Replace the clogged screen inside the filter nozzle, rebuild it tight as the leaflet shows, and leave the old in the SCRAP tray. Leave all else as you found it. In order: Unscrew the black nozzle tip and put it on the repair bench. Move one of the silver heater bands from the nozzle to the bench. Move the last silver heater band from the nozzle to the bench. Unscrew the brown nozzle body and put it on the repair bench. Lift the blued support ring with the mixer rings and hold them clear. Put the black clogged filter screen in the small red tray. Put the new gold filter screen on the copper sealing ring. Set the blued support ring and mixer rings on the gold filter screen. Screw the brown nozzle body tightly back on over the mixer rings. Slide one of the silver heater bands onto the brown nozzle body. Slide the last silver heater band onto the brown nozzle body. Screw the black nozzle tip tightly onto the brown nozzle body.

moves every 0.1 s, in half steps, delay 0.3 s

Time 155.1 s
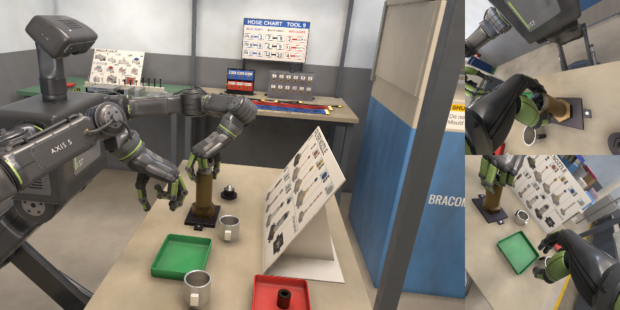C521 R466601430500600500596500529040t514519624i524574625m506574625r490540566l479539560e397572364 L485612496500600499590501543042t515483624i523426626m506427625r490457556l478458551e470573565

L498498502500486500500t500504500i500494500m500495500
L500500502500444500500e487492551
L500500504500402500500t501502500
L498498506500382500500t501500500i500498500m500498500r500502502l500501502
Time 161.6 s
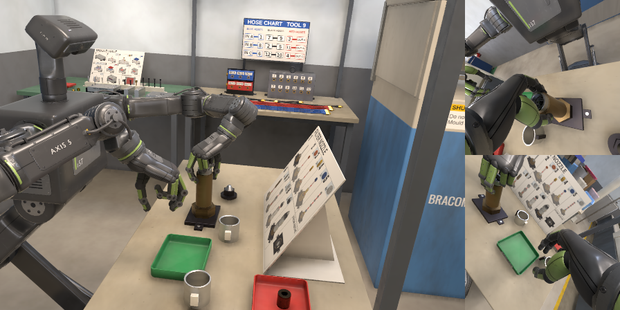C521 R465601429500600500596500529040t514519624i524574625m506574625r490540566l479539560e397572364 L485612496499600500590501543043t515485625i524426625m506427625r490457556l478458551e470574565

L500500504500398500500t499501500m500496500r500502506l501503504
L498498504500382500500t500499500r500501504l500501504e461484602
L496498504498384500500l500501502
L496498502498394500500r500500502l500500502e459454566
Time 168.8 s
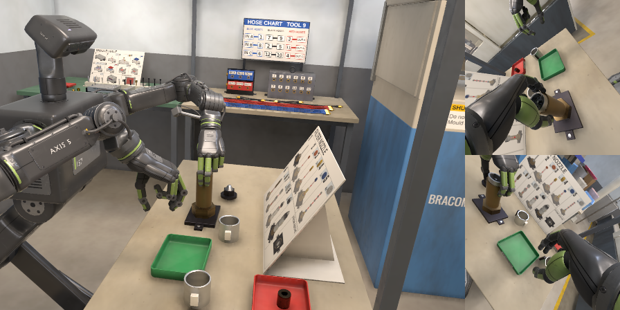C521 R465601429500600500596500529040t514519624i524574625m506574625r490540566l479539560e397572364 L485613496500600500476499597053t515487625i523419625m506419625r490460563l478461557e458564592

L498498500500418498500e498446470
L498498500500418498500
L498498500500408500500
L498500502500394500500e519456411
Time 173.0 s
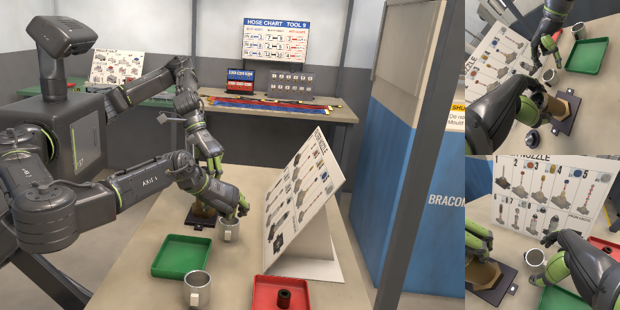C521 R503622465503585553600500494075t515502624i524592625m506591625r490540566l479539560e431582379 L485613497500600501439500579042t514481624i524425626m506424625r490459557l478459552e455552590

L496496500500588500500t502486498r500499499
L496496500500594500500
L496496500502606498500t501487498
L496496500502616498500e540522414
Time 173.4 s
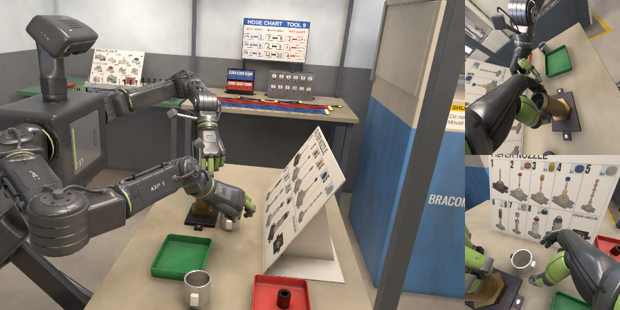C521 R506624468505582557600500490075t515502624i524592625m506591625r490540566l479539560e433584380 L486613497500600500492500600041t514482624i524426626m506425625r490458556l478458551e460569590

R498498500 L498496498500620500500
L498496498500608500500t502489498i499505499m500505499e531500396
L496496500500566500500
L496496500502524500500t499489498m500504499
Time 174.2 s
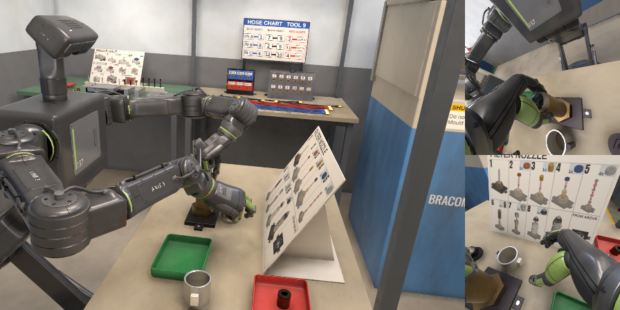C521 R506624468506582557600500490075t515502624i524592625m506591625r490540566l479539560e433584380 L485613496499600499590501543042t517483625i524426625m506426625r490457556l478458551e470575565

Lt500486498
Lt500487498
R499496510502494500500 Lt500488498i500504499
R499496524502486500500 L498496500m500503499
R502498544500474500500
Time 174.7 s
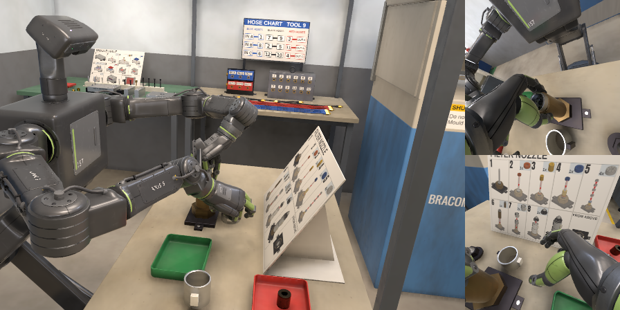C521 R506624468506582557600500490075t515502624i524592625m506591625r490540566l479539560e433584380 L485613496499600500590501543042t515483625i523426625m506426625r490457556l478458551e470575565

R505498566498460500500e542492540
R506498578498454500500e549492550 Lt499487498m500504499
R506496582500452498500e553500561 Lt499486498
R502498570502458498500
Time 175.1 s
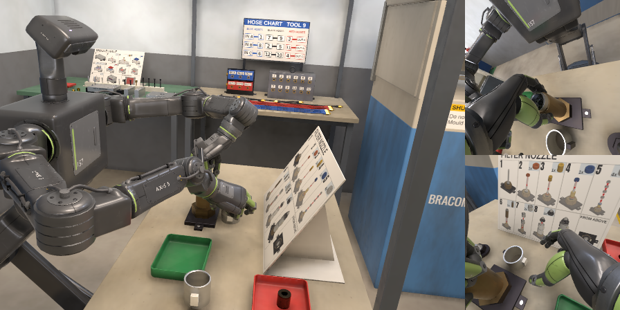C521 R506624474497582557600500505075t515502624i524592625m506591625r490540566l479539560e438583385 L485613496499600500590501543042t516483625i524426625m506426625r490457556l478458551e470575565

R501496552502468498500 Li499505500
R499496528500482500500
Lt500488498i499505499
Lt500489498
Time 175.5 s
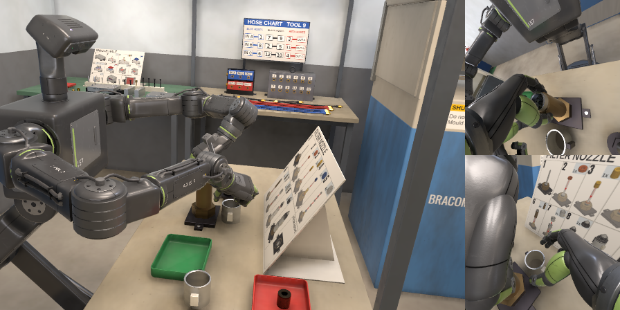C521 R507624490479582553593500537075t515502624i524592625m506591625r490540566l479539560e447585396 L486613497500600500590500543041t515482625i524426625m506426625r490457556l478458551e470574565

R496498500 Lt500491498i500504499m500503499
hold
R498498500 Lt500489498
R497498490 Lt500495500i499502500m500502500
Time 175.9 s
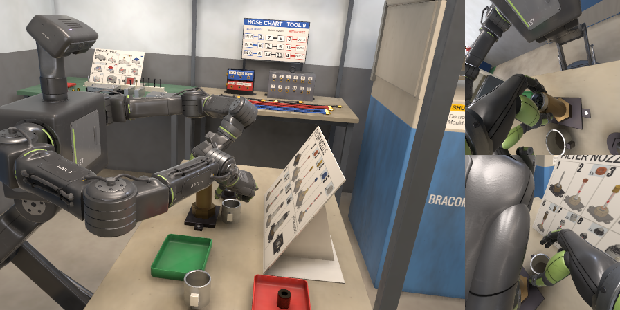C521 R507624492476582552591500541075t515502624i524592625m506591625r490540566l479539560e448585397 L485613496500600500590500543042t515482625i524426625m506426625r490457556l478458551e470574565

R497496476 Lt500500501i499500500m500499500
R494496456 Lt500503500i500498500m500498500
R491496438 L498496500500498500500t500504500i500496500m500496500
R490496424 L498498500500468500500t500505499i500494500m500494500r500501502l500501502
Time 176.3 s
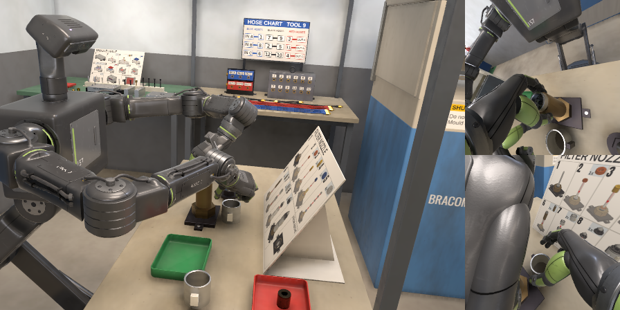C521 R507624491476582552591500541075t515502624i524592625m506591625r490540566l479539560e447585396 L485613496500600500590500543043t515483625i524425625m506425625r490457556l478458551e470574565

R492494418e462502456 L498498500500420498500t500503500m500496500r500501504l501502503
R492494420500498500500e460502458 L498498504500390500500t500501500r500503505l501502506
R492492424e462504464 L496498506498380500500t500499500r500501506l500500504
R493494438e471504473 L496498504498388500500l500500503
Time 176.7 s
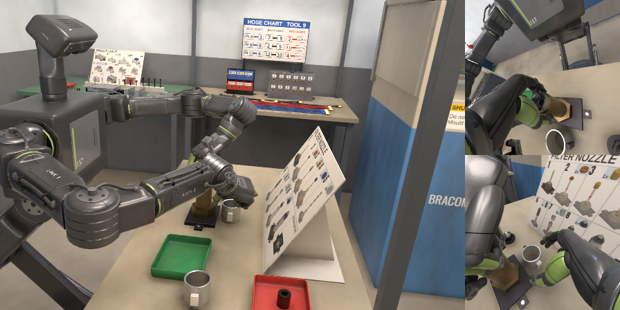C521 R505623477476582552591500541075t515502624i524592625m506591625r490540566l479539560e439586387 L485613496500600500582500558052t515488624i524421625m506420625r490458557l478459552e468574572

R494496458 L496498500498400500500r500499503l500500502e463458558
R497498472 L498500500498408500500r500500502
R497496484 L498498500498414500500r500500502l500500501e473444521
L498498500498418500500l500500501
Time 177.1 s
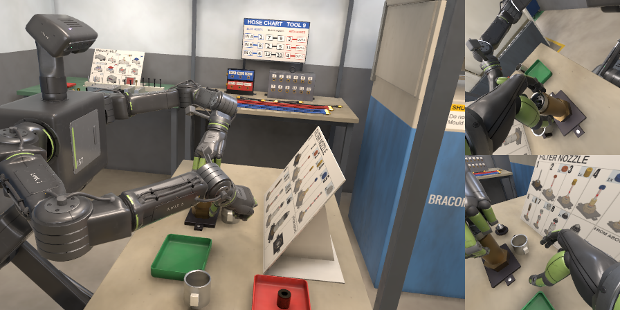C521 R504623462476582552591500542075t515502624i524592625m506591625r490540566l479539560e432587380 L485613497500600501512499599053t515488624i524419625m506419625r490460563l478460557e460568589

R498498502 L498498502500420500500r500500501
L496498502500420500500e495448476
L498498500500418500500l501501501
L498498500500414500500e509456447
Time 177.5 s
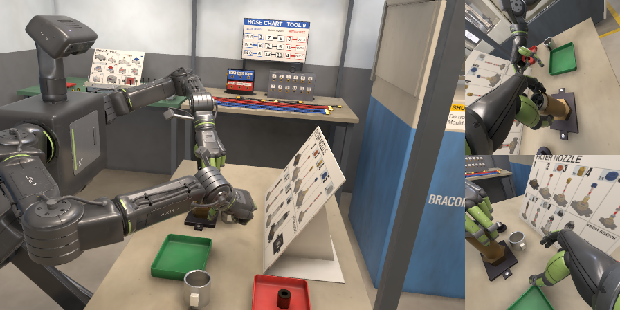C521 R504622459476582552591500542075t515502624i524592625m506591625r490540566l479539560e432587380 L485613496500600500452500588053t515487624i524419625m506419625r490460565l478460559e456557591

L498500500500402500500
L500498500500392498500e519456403
L500498500500384498500
L500498500500380500500e516472381
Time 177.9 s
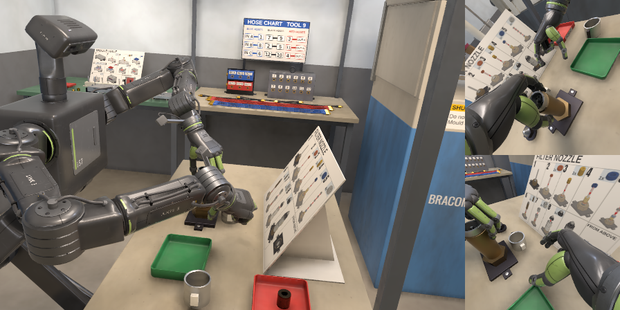C521 R504622459476582552591500542075t515502624i524592625m506591625r490540566l479539560e432587380 L485613497499600500410499543053t515487624i524419625m506419625r490460566l479461560e458547580

L498498500500380502500
L496498502502378502500
L496500502502380502500e507510406
L496500502500380502500e495498412
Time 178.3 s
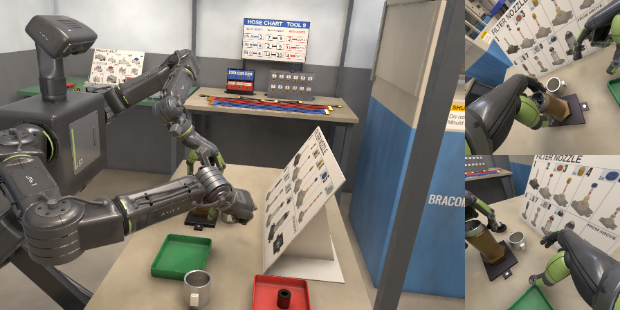C521 R504622459476582552591500542075t515502624i524592625m506591625r490540566l479539560e432587380 L486613496500600499408500461053t515487624i524419625m506419625r490460566l479461560e461541557

L496498502500380502500e490496424
L496496500500384500500
L496498500500424500500
hold
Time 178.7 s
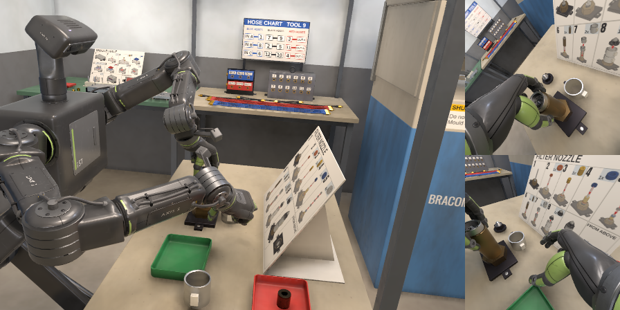C521 R504622459476582552591500542075t515502624i524592625m506591625r490540566l479539560e432587380 L486613496500600500472500404053t515487624i524419625m506419625r490460566l479461560e460541540

L498498504500496500500
hold
Lt500495500i500505500m501505500
Lt500488500i500512500m501512500
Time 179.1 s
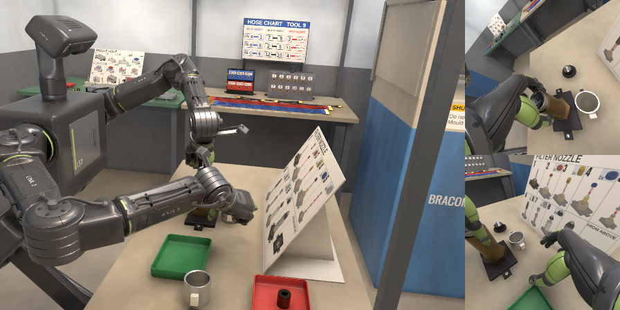C521 R504622459476582552591500542075t515502624i524592625m506591625r490540566l479539560e432587380 L485613496500600500517500401053t515487624i524419625m506419625r490460566l479461560e461544536

L498500502498502500500t500488500i500512500m500512500
Lt500497500i500504500m500502500
Lt501487497i499506498m500505497r500500499l500500499
L498500500500502500500t502471492i498512497m500512495r500500497l500500497
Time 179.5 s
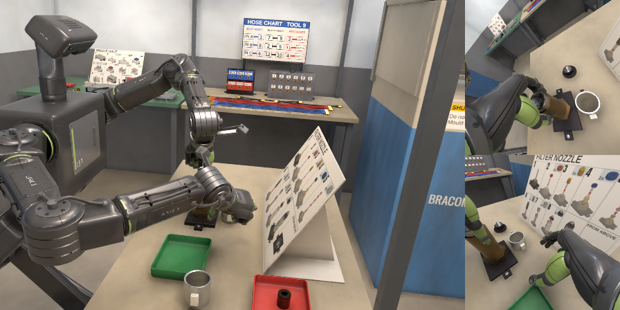C521 R504622459476582552591500542075t515502624i524592625m506591625r490540566l479539560e432587380 L485613496500600500517500401043t515483625i524425626m507425626r490460566l479461560e461543537

L496498500500508500500t504458485i498520495m499519493
L496498502500540500500t504460486i498520495r500500497l501500497
L498498502500580500500t503460485i498522494m499521493r500500497l501499497
L498498504500600500500
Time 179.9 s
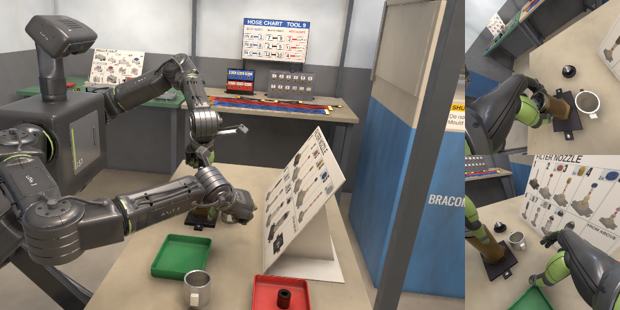C521 R504622459476582552591500542075t515502624i524592625m506591625r490540566l479539560e432587380 L485613496500600500515500401040t515481624i524425625m507426625r490460564l479461558e461543537

L498498502500604500500r500500497l500500498e491476549
L498498502500606500500i497522494r500500497l500500498
L498500502500606500500
L498500502500604500500e494496584
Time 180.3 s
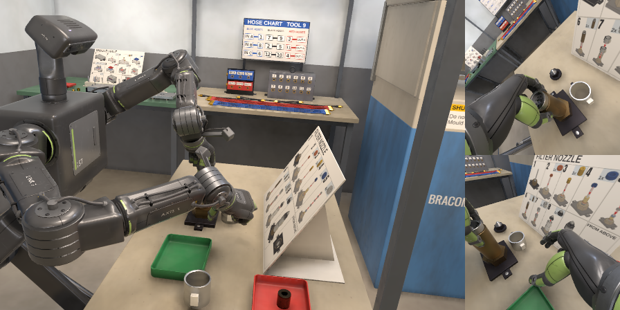C521 R504622459476582552591500542075t515502624i524592625m506591625r490540566l479539560e432587380 L485613496500600500458500409039t516480624i524426625m506427625r490460561l479460555e460539544

L498498500500604500500r500499498l500499498
L496498500500606500500e491516601
L496500500500606500500
L496500500500604500500t502461485r499499499l500499499e487538599
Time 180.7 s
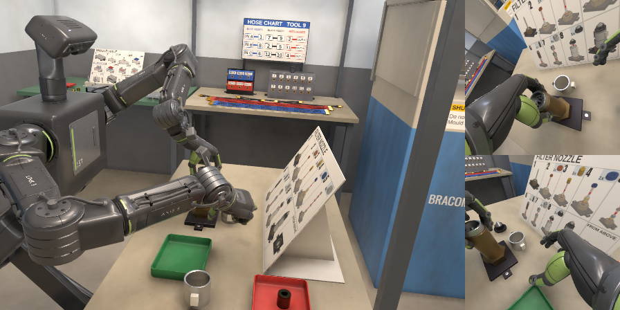C521 R504622459476582552591500542075t515502624i524592625m506591625r490540566l479539560e432587380 L485613496500600500406500465039t516480624i524425625m505426625r490460558l479460553e458538562

L496498500498600502500
L494498500498592502500
L494498500498582500500r500498500e491536549
L496498498500578500500
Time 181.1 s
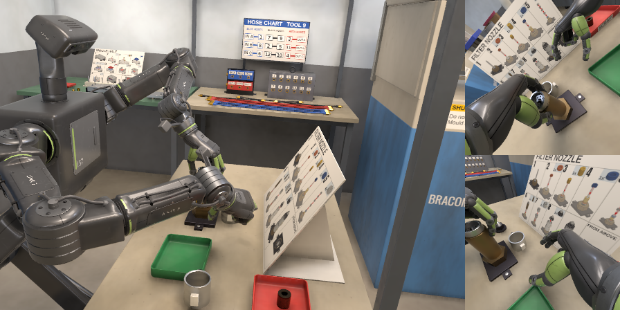C521 R504622459476582552591500542075t515502624i524592625m506591625r490540566l479539560e432587380 L485613497500600501408500540039t515480624i524425625m505426625r490459556l478459551e456545582

L496498498500576500500
L496496498500576502500e521576515
L496496498500572502500e528588503
L496496498500566502500
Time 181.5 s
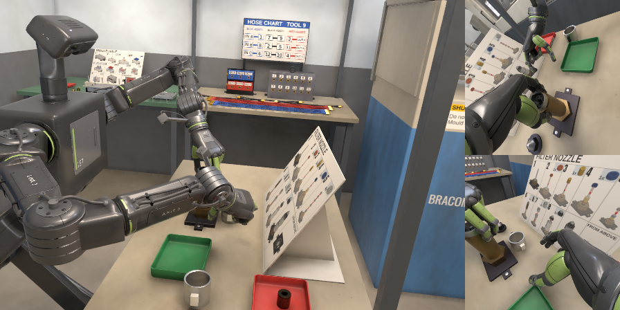C521 R504622459476582552591500542075t515502624i524592625m506591625r490540566l479539560e432587380 L486613497501600500448500586039t514480624i524426625m505426625r490457556l478458551e455553591

L494496498500560500500
L494496498500558500500
L494496498500558500500
L494496498500560500500
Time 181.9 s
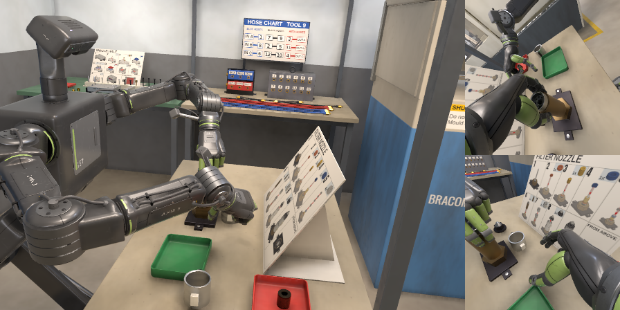C521 R504622459476582552591500542075t515502624i524592625m506591625r490540566l479539560e432587380 L486614497500600500496500600039t514480624i524426625m505426625r490457556l478458551e460567590

L494496500500560500500e524512455
L492496500502558500500
L492496500502552500500
L492496500502532502500t496460485
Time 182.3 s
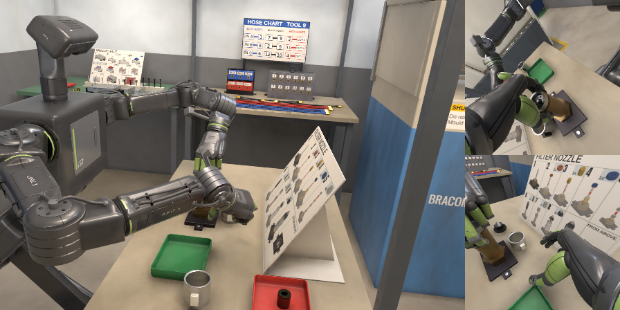C521 R504622459476582552591500542075t515502624i524592625m506591625r490540566l479539560e432587379 L486614496501600499537501593039t519481624i523426625m504428625r490457556l478458551e464572583

hold
Lt491459485m502517493
hold
Lt496473493i499514497m501511496
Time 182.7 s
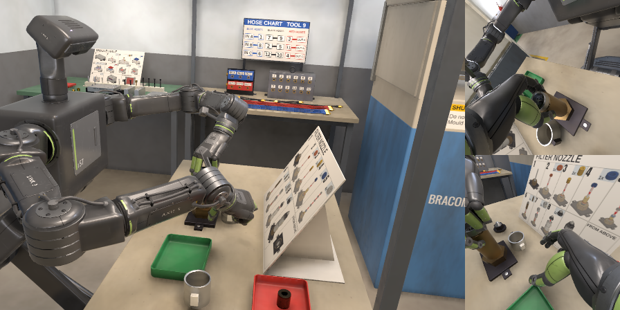C521 R504622459476582552591500542075t515502624i524592625m506591625r490540566l479539560e431587379 L486614496500600499561500580038t523481624i523426625m504430625r490457556l478458551e466573577

L492496502t498493499i500503499m500503499
L494498502t500501500i500498500m500499500
L496498502t500503500i500496500m500496500
L498498502t499506499i500493500m500493500r500501501l500500501
Lt495511499i500489500m501487499r500502503l500501503
R500498506 L500494500t493508500i501494500m502490500r500503504l501503504
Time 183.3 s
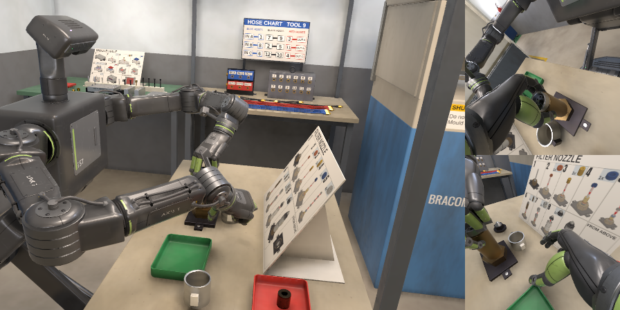C521 R504622459476582552591500542075t515502624i524592625m506591625r490540566l479539560e431587379 L486613496500600500561500579042t524483625i523425625m503428625r490457556l478458551e467573577

R501500524 L500476500500498500500t494503500r500502506l501502505
R503500548500502500500 L498450502t496499500m502499500l500501503
R504502578 L498426504t498498500r500500504l500500502e498462492
R505502600500504498500 L500416508500494498500l500500502e494454496
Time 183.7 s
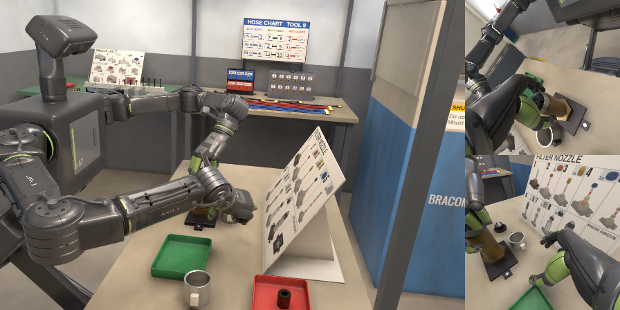C521 R504622460476582552591500542075t515502624i524592625m506591625r490540566l479539560e433587380 L486613496500600500562500579062t518493624i523416625m505416625r490459560l478461554e467573576

R506502608 L505426518500478500500r500500502
R505502600500504500500e551486559 L514452531500460500500t499499500r500500502l501500502
R504502578 L522484547500438500500
R503500550 L527510559500422500500l500500502
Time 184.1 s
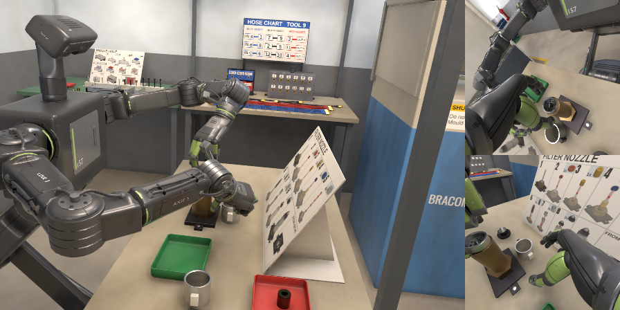C521 R505623477477582553592500540075t515502624i524592625m506591625r490540566l479539560e442586389 L486598497500600500558500581060t516491624i524416625m506416625r490460564l478461557e465565577

R501498524 L529522563500416500500l500500501e448500587
L531524560500414500500e446494577
L531526558500412500500e447492565
L531532560500412500500
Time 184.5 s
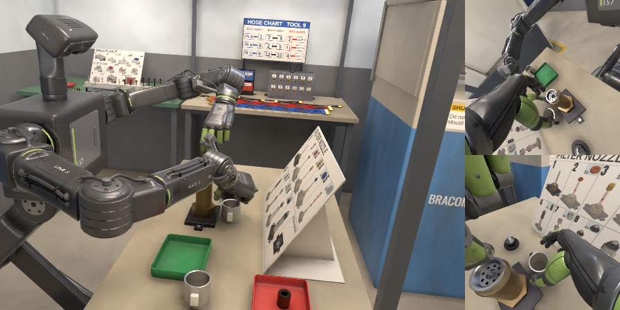C521 R507624492477582553592500539075t515502624i524592625m506591625r490540566l479539560e448585397 L492596507500600500514500599060t515490624i524416625m506416625r490460566l479461559e457563593

L531546560500412500500
L529564557500418500500
L524582543500436498500
L515590527500456498500e495524512
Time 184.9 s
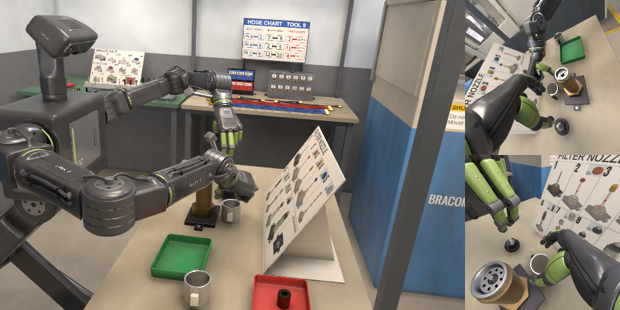C521 R507624492478582553592500539075t515502624i524592625m506591625r490540566l479539560e448585397 L499603521500600500451500587060t515490624i524416625m506416625r490460566l479461560e446562605

L507574514500478500500e502522504
L500550504500492500500e504514500
R496498498 L498524500
hold
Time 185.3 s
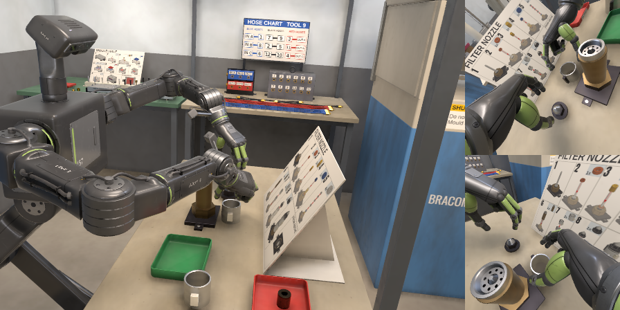C521 R507624492478582553592500539075t515502624i524592625m506591625r490540566l479539560e448585397 L504620529500600500420500559060t515490624i524416625m506416625r490460566l479461560e444567609

hold
hold
hold
hold
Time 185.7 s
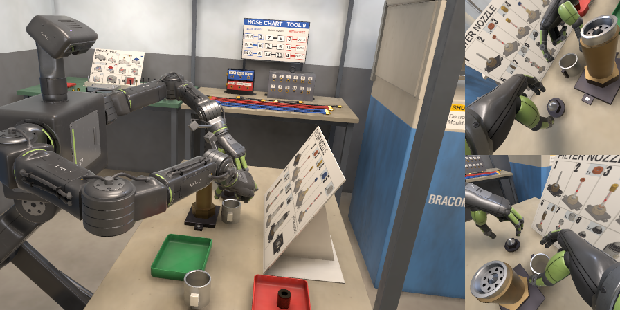C521 R507624492478582553592500539075t515502624i524592625m506591625r490540566l479539560e448585397 L504625530500600500419500558060t515490624i524416625m506416625r490460566l479461560e444568609

R498500498 L498496496
R500500496
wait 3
R496518500500502498500
R498538500
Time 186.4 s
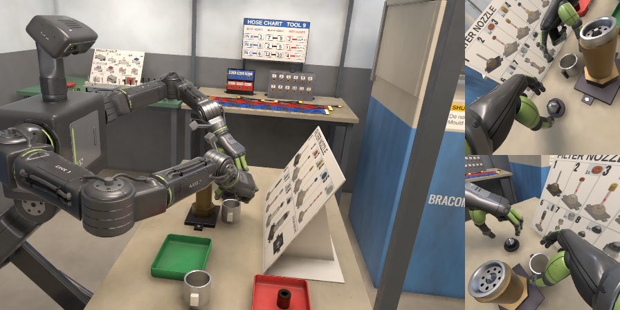C521 R507624492478582553592500539075t515502624i524592625m506591625r490540566l479539560e447585397 L504625529500600500419500558060t515490624i524416625m506416625r490460566l479461560e445568608

R498544500500502500500
R500536498
R498522498
hold
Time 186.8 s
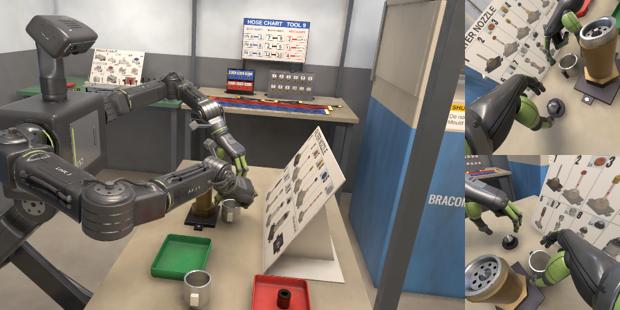C521 R507631492479582553593500538075t515502624i524592625m506591625r490540566l479539560e447588397 L504625529500600500419500558060t515490624i524416625m506416625r490460566l479461560e445568608

hold
hold
R498498498500502500500t500512500i500488500m500488500
R496498498500504500500
Rt500512500i500488500m500488500
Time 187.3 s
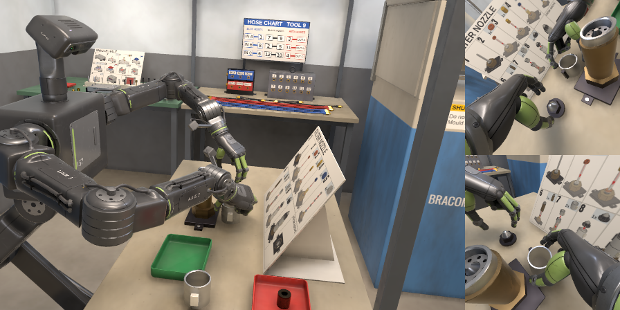C521 R507634492479582553593500537075t515502624i524592625m506591625r490540566l479539560e447590397 L504625529500600500419500558060t515490624i524416625m506416625r490460566l479461560e445568608

R496496498500500500500t500510500i500488500m500488500
R496498496500498500500t500499500i500499500m500499500
Rt501515498i499494499m500494498r500500498l500500499
R498498498500498500500t502532493i498488498m499488496r500500497l501500497 L498498498
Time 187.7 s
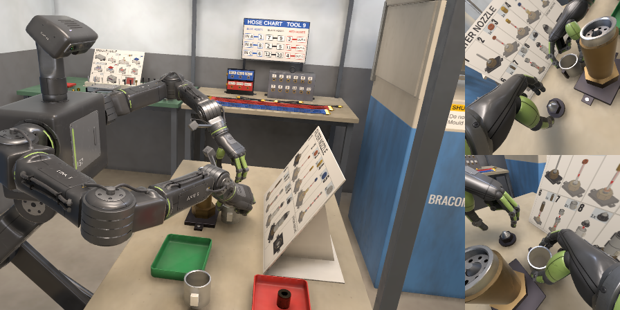C521 R507634492480582553593500536053t515512624i524580625m506580626r490540566l479539560e447589397 L504625529500600500419500558060t515490624i524416625m506416625r490460566l479461560e445568608

R498494500t503542488i498481496m499482494
R498478500r500500497l501501497
R498456500t504542487i498477495m500478493r500500497l501501497e500474496
R498430498e502462498
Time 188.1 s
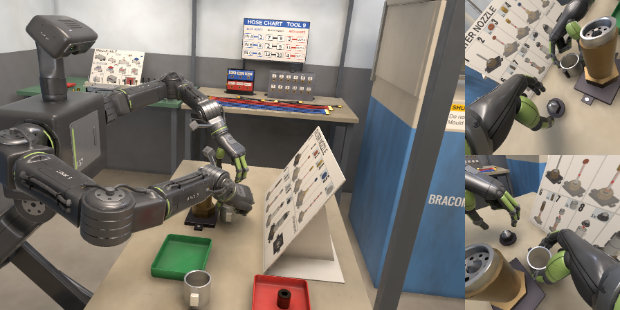C521 R507634491479582553593500537050t515514624i524579625m506578625r490540564l479539558e447590397 L504625529500600500419500558060t515490624i524416625m506416625r490460566l479461560e445568608

R496410498r500500497l500500498e502454498
R496398500
R494392500r500501497l500500498
R488386501
